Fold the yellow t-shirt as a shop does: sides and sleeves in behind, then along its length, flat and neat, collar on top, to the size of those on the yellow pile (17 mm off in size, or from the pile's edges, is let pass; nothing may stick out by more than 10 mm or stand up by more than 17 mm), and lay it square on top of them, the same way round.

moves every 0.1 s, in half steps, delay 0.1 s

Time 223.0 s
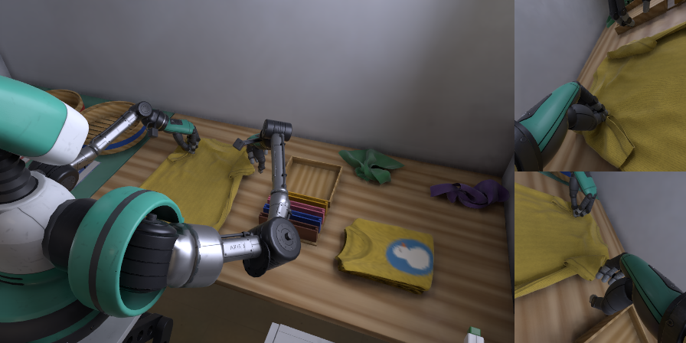C540 R496694487499600503461496592034t515522624i521571626m504571625r488572622l473574609e503662382 L438706521513599504406514470000t513455624i521451625m503448626r487453622l472451610e365663444

hold
hold
Lm500513493
Li497518491m500514493
L498496499t507470483
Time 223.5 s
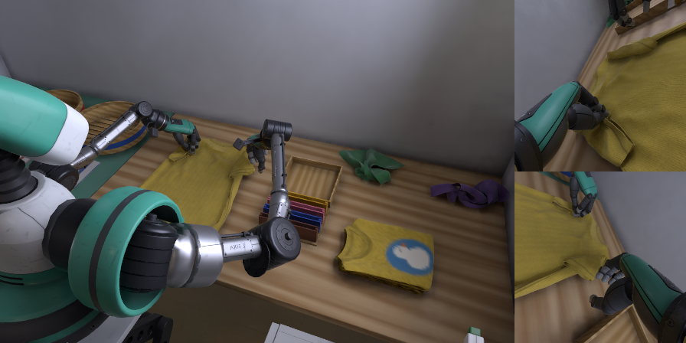C540 R496694487499600503461496592034t515522624i521571626m504571625r488572622l473574609e503662382 L438706521513599504406514470000t512452623i522453625m503447627r487453622l472451610e365663444

L498486499m503514493
L500476500t507472485
L501468498t507474486
L501464498i497518491
L502462497m504513493
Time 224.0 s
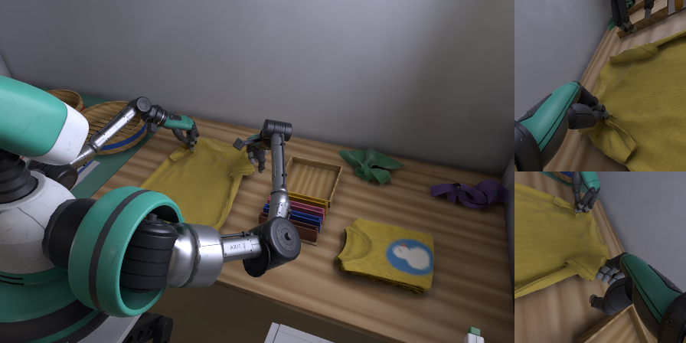C540 R496694487499600503461496592034t515522624i521571626m504571625r488572622l473574609e503662382 L438701521513599504406514470000t512447621i522453625m501449627r487453622l472451610e364663444

L505462496
L508462493499500502500t507474485
L512462491
L517464491
L516470493
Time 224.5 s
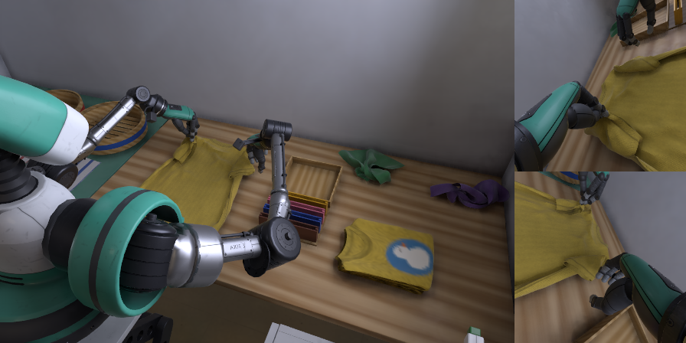C540 R496694487499600503461496592034t515522624i521571626m504571625r488572622l473574609e503662382 L440691520512599504406513469000t512447622i522452625m501449627r487453622l472451610e364661445

L516474493
L511482492
L506490497
hold
hold
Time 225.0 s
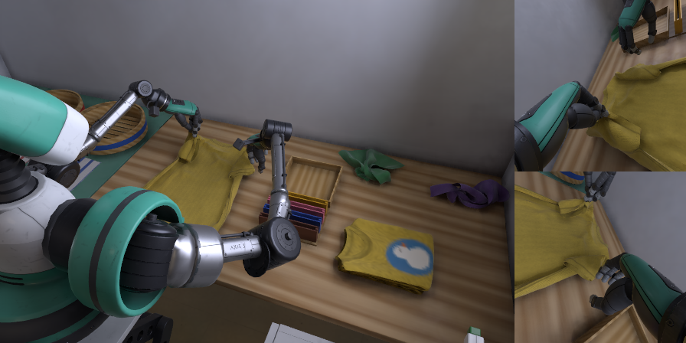C540 R496694487499600503461496592034t515522624i521571626m504571625r488572622l473574609e503662382 L443686519512599504406513469000t512447622i522452625m501449627r487453622l472451610e366660446

L498500499
hold
hold
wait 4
L507496495500496500500
L515494490501490498500e494504499
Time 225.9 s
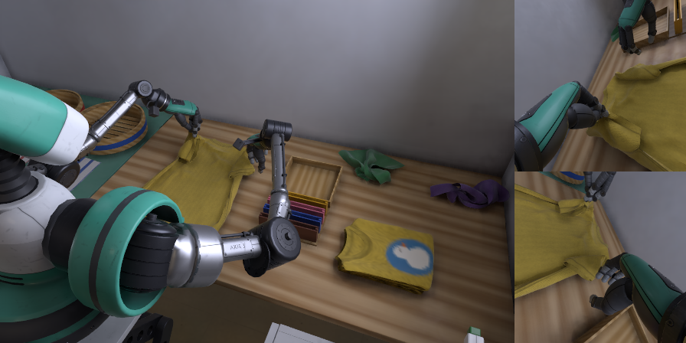C540 R496694487499600503461496592034t515522624i521571626m504571625r488572622l473574609e503662382 L443686518512599504406513469000t512447622i522452625m501449627r487453622l472451610e366660446

L521494487500486500500e492502498
L521496487500486500500e496502500
L524496486500484500500e496504500
L525500484500482500500e495502502
L527506485500482500500e500504496
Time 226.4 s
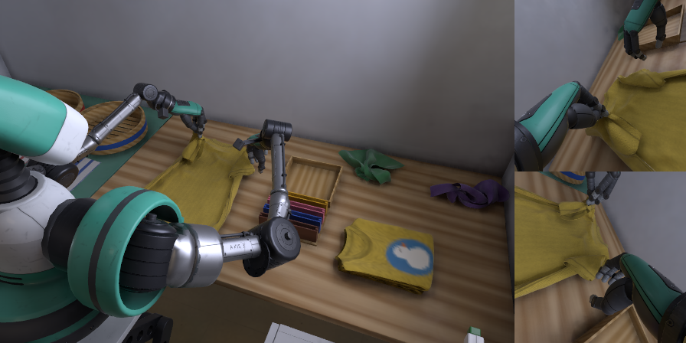C540 R496694487499600503461496592034t515522624i521571626m504571625r488572622l473574609e503662382 L448685516512599505410513458000t512447622i522452625m501449627r487453622l472451610e365661446

L528514483499482497500
L528526483498484499500
L526534487500484500500
L525538489500484500500
L519538490500486500500
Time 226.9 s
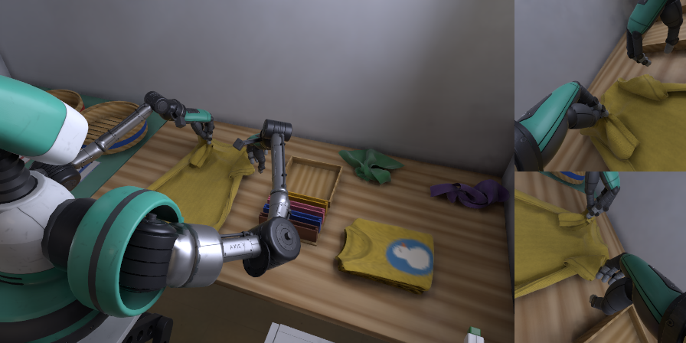C540 R496694487499600503461496592034t515522624i521571626m504571625r488572622l473574609e503662382 L456691512511599507419513443000t512447621i522452625m501449627r487453622l472451610e368664442

L514534492500490500500
L510530494500494500500
L507528495500494500500
L506524497
hold
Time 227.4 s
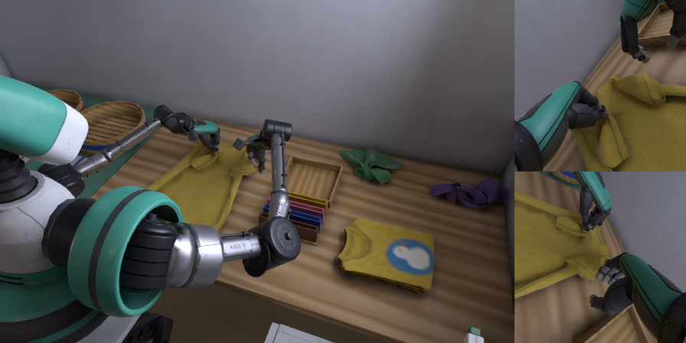C540 R496694487499600503461496592034t515522624i521571626m504571625r488572622l473574609e503662382 L459700510510599508424513437000t512447621i522452625m501450627r487453622l472451610e370666440

hold
hold
L503498499502502501500
L506496501502508501500
L509496500501512498500
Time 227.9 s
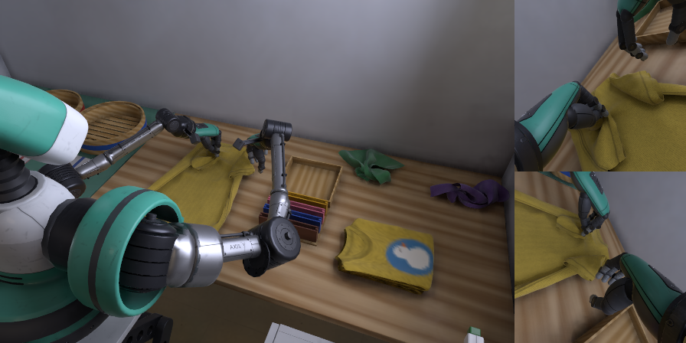C540 R496694487499600503461496592034t515522624i521571626m504571625r488572622l473574609e503662382 L460701510510599508423513438000t512447621i522452625m501450627r487453622l472451610e370666440

L511496501499514497500
L511498501500514500500
L511500501500516500500
L511504501500516500500
L511510501500514500500
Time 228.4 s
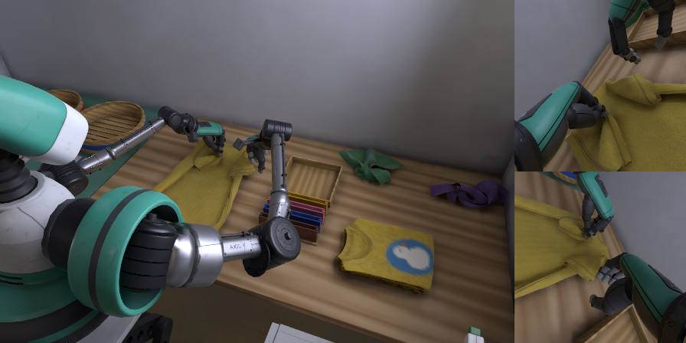C540 R496694487499600503461496592034t515522624i521571626m504571625r488572622l473574609e503662382 L463701510512599507415513449000t512447621i522452625m501450627r487453622l472451610e373663441

L509512500500512500500
L506512501500510500500
L504506500
L503500499501502498500
hold
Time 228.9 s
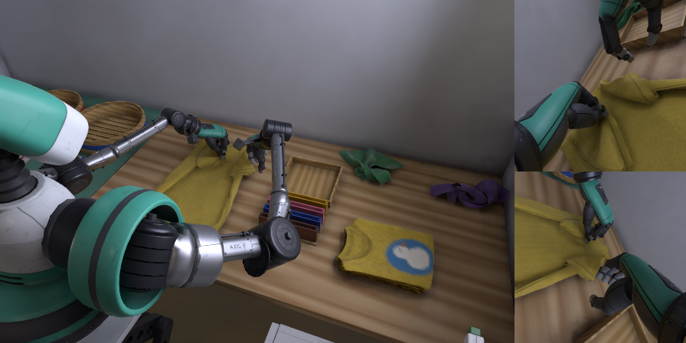C540 R496694487499600503461496592034t515522624i521571626m504571625r488572622l473574609e503662382 L465703511512599506411513456000t512447621i522452625m501450627r487453622l472451610e376660442

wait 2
L500500500t507475486i497518491
L502500501t505487493i498509496m503505496r499494501l499495500
Lt503511501i500492500m502491498r499483502l498485501
L503498502t502530503i500483500m501484499r500481500l500478500
L503498502t503531504i500479501m501480500r500483499l501484500
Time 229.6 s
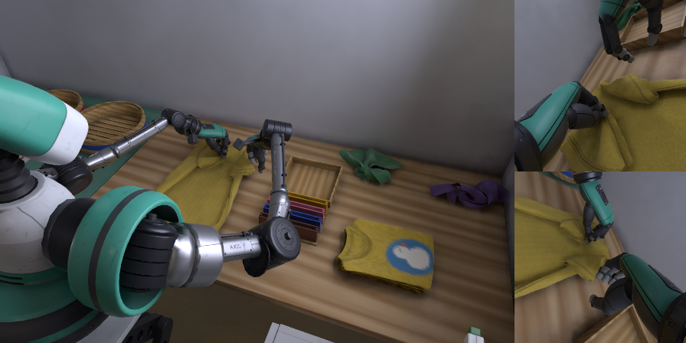C540 R496694487499600503461496592034t515522624i521571626m504571625r488572622l473574609e503662382 L465703511512599506411514456000t513447621i521450625m502447626r486446623l471445610e376660442

L505496503t504529504i501481502m502485500r501490499
Lt501510500i499491500m501494499l501495499
L503496502t500502500
L503496502m500501500
L503492499
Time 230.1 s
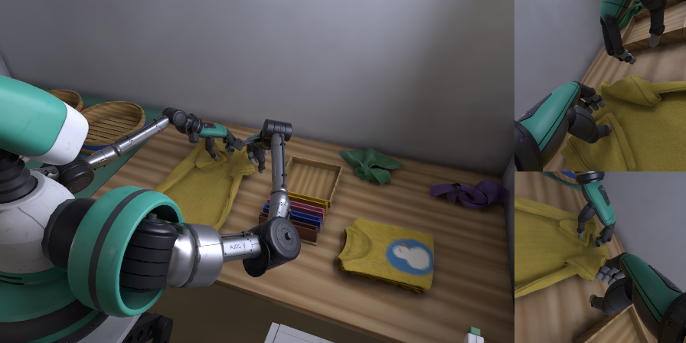C540 R496694487499600503461496592034t515522624i521571626m504571625r488572622l473574609e503662382 L466703511512599506411514456035t515479624i521429625m504428625r487429622l472427609e377659442

L501488498
L500486500
hold
L500496500
L498498499499500502500
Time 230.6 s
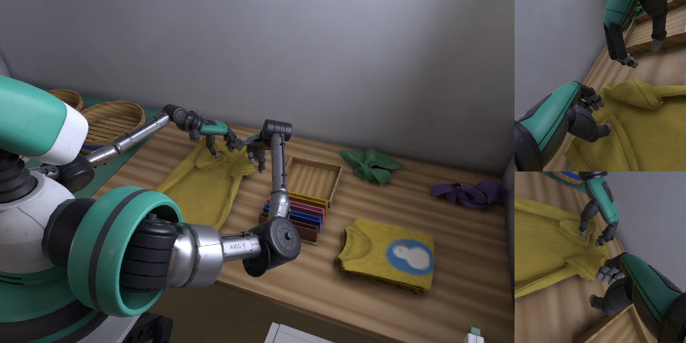C540 R496694487499600503461496592034t515522624i521571626m504571625r488572622l473574609e503662382 L467700512513599506411514456034t515478625i521429625m504428625r487429622l472426609e378658442

hold
hold
L497480498
L492460498
L484454496500502500500
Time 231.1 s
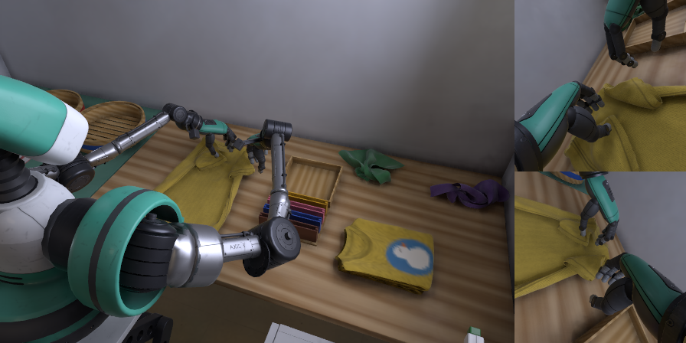C540 R496694487499600503461496592034t515522624i521571626m504571625r488572622l473574609e503662382 L466697511512599505411513456034t515478625i521429625m504428625r487429622l472426609e377658443

L477460492500506500500
L471466482500510500500
L463470472500512500500
L452474459499514502500e441524503
L443474447499516502500e427524503
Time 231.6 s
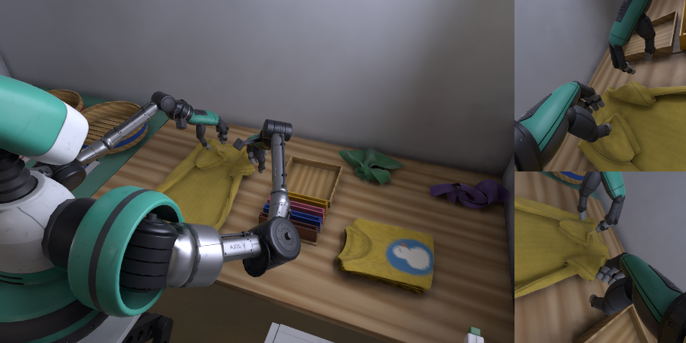C540 R496694487499600503461496592034t515522624i521571626m504571625r488572622l473574609e503662382 L459688507512599505408514463034t515478625i521429625m504428625r487429622l472426609e366662444

L433478435497518501500
L428482428497520501500
L427488425499520502500
L429492426499520502500
L431498431497520501500
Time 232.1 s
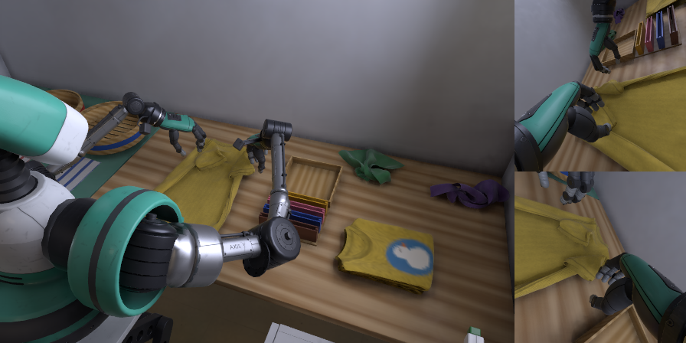C540 R496694487499600503461496592034t515522624i521571626m504571625r488572622l473574609e503662382 L443683491513599504404513477034t515478625i521429625m504428625r488429622l472426609e349669441

L432502437497522501500
L435504440497522501500
L437508441497522501500
L438512442497522501500
L441514446499520502500
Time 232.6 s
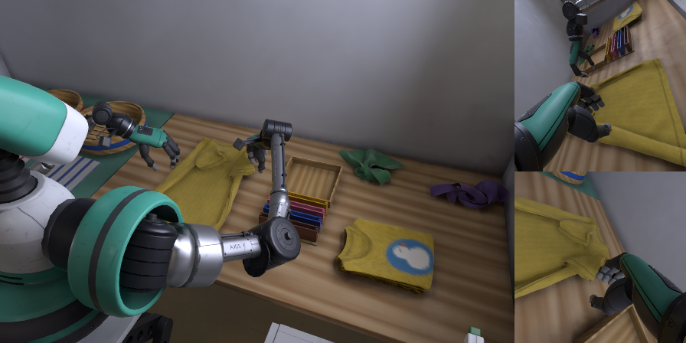C540 R496694487499600503461496592034t515522624i521571626m504571625r488572622l473574609e503662382 L425683474513599501401513495034t515478625i521429625m504428625r488429622l472426609e331673434

L443516450499520502500
L447520452497520501500
L452520455497518501500
L455520458499514502500
L461520464499512502500
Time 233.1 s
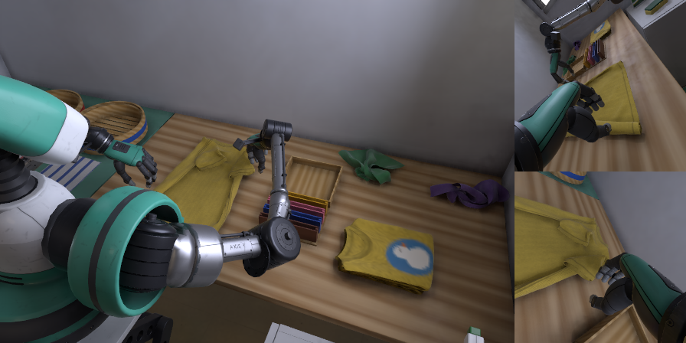C540 R496694487499600503461496592034t515522624i521571626m504571625r488572622l473574609e503662382 L411688460513599499402513513034t515478625i521429625m504428625r488429622l472426609e316673425

L468518471497512501500
L481510485
hold
L498500499
L500500500500500500500
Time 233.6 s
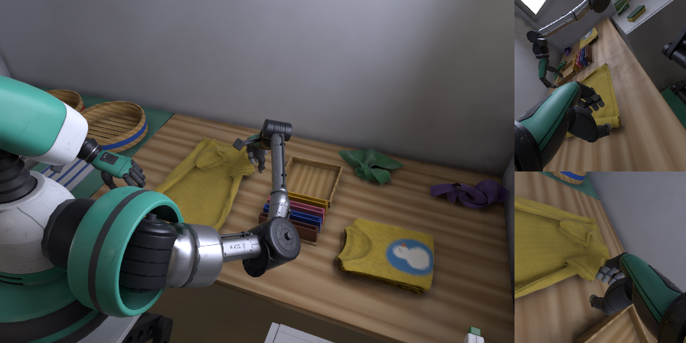C540 R496694487499600503461496592034t515522624i521571626m504571625r488572622l473574609e503662382 L404691454512599497403513520034t515478625i521429625m504428625r488429622l472426609e309671420

Lt500503500i500497500m500497500r500497499l500497500
L502502501500504500500t500508500i500492500m500492500r500491499l500492500
L502506501500508500500t500510500i500490500m500490500r500489500l501492500
L503510502502512501500t500508500
L506514501502514501500l500496500
L504518500500514500500
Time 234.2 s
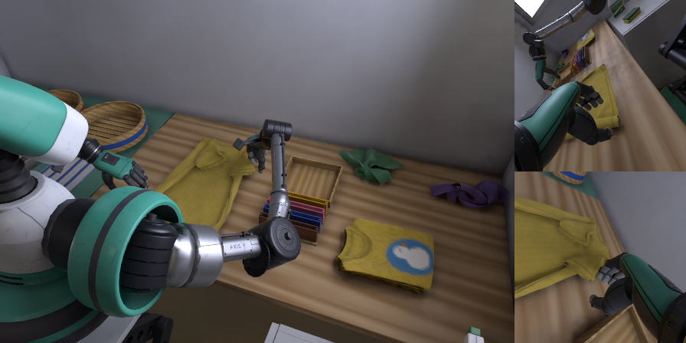C540 R496694487499600503461496592034t515522624i521571626m504571625r488572622l473574609e503662382 L404693454512599497404512526053t515487625i521419625m504419625r487418622l473418609e310672421

L502522501499514502500
L502522501501516503500
L503524502502516501500
L502526501
L500526500500504500500
